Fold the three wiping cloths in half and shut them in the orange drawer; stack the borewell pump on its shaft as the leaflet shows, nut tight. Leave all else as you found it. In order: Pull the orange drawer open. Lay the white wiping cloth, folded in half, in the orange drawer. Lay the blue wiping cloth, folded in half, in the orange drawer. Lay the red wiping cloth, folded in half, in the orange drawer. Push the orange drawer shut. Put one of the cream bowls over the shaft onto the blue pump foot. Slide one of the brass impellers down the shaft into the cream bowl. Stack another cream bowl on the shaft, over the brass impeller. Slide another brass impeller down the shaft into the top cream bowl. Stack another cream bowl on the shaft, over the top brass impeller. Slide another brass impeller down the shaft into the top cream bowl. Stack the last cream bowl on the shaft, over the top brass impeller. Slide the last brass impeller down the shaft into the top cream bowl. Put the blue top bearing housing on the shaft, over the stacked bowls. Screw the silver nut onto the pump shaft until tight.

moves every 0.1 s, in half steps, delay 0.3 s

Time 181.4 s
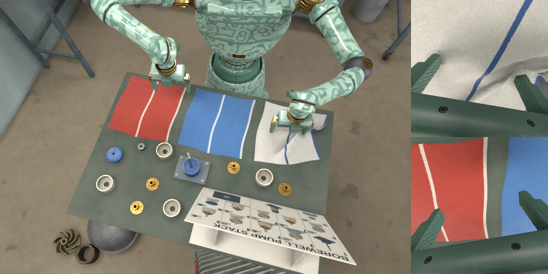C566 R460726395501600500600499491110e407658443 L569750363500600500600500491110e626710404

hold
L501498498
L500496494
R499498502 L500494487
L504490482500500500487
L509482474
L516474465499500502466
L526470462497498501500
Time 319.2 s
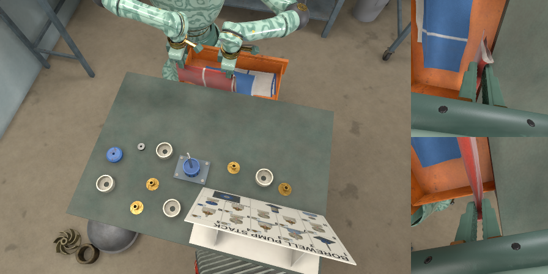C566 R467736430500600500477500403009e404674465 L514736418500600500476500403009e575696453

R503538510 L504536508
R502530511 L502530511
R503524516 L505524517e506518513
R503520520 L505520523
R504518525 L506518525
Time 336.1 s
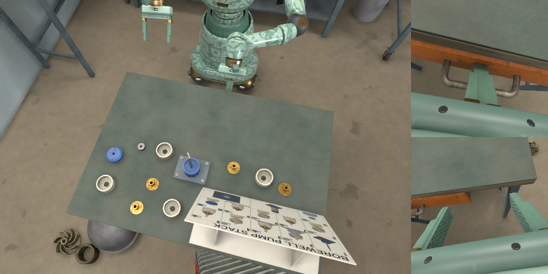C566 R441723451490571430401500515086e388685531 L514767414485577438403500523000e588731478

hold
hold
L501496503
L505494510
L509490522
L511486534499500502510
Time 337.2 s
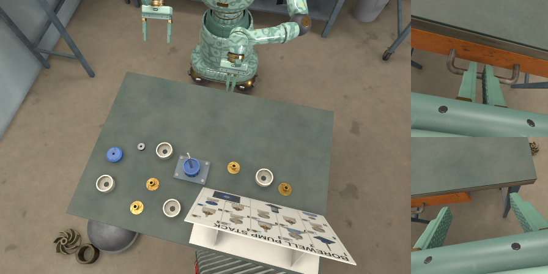C566 R441723451490571430401500514086e388685531 L517763419485576437403499523010e592731479

R502502507498484499500 L538430537494500500508
R502504507497482501500 L539428535494502500500
R500504506497484501500 L541428534496504501506
R498502506500484500500 L541426534496506501500
R500502506500486500503 L540428531497508501503
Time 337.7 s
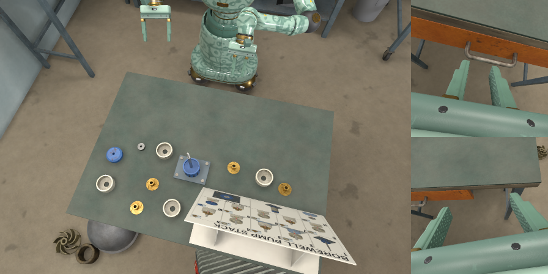C566 R441723452498570429400500504086e386687535 L525748430484573434403500523030e602729481

R500504506500488500500 L535436527498508499500
R501504504500490500500 L530446523498506499500
R499502504500492500500 L522458516498504499500
L513474511500504500500
R499500502501498498500 L507486505
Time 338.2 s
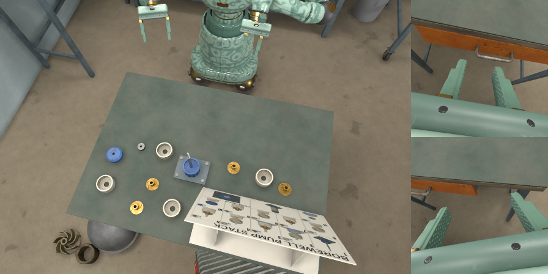C566 R441725454507570428401499489089e383688541 L536729438479570432404500529039e614719482

hold
hold
L501500503
hold
hold
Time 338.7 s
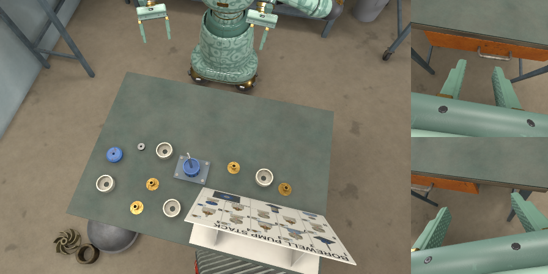C566 R441725454511570429401500485089e383689542 L539723441477570432405500532039e618714483

B502501500
B504502500
B505502500
B507502500
B508502500
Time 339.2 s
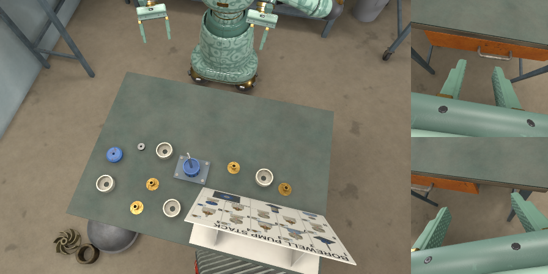C566 R441725454511570429401500485089e383689542 L539723441477570432405500532039e618714482

B509503500
B511504500
B513504500
B514504500
B515505500
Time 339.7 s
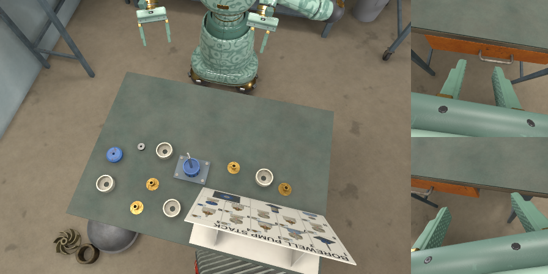C566 R441725450511570429401500485089e383689538 L540723437477570432405500532039e619714478

B516506500
B517506500
B518506500
B520506500
B521506500
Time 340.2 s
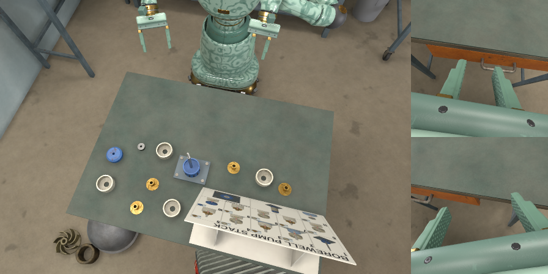C566 R442725442511570429401500485089e384689530 L541723428477570432405500532039e619714470

B521507500
B522508500
B523508500
B523507500
B524508499
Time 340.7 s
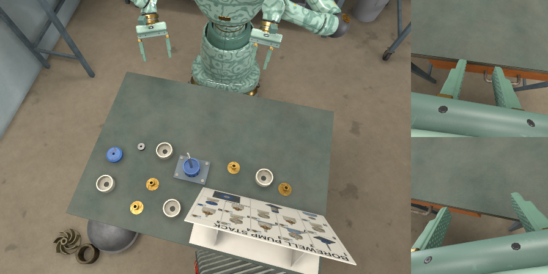C566 R443725430511570429401500485089e385689518 L541723417477570432405500532039e620714458

B525508499
B525508500
B525508500
L499498502 B526508500
B526509500
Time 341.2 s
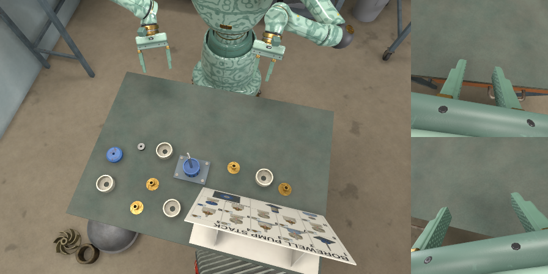C566 R444725416511570429401500485089e386689504 L542723403477570432405500532039e621714444

B525509500
B526509500
B526508500
B526508500
B525508500
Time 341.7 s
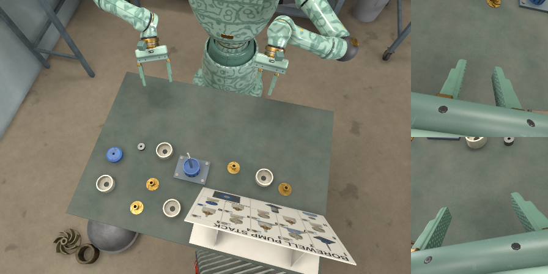C566 R445725401511570429401500485089e387689490 L544723388477570432405500532039e622714429

B525508500
B525508500
B524508500
B523508500
B522508500
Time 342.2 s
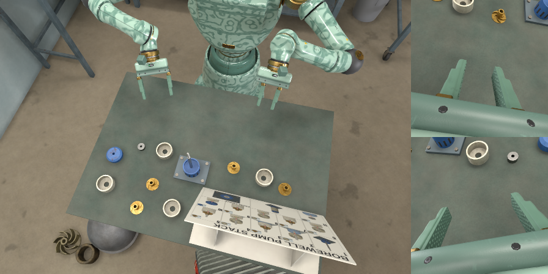C566 R446725387511570429401500485089e388689475 L545723373477570432405500532039e623714415

B521507500
B521507500
B520506500
B518506500
B517506500
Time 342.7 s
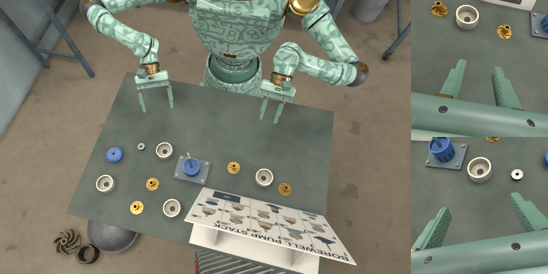C566 R448725373511570429401500485089e389689462 L546723360477570432405500532039e624714401

B517505500
B515505500
B514505500
B513504500
B511504500
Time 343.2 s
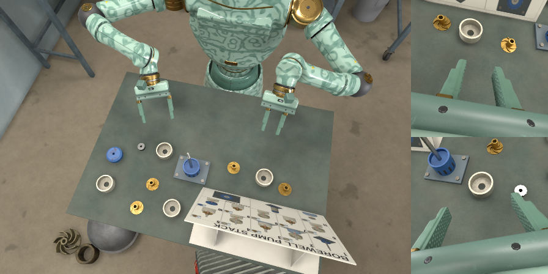C566 R448725363511570429401500485089e390689451 L547723349477570432405500532039e625714391

B510503500
B508502500
B507502500
B506502500
B504502500
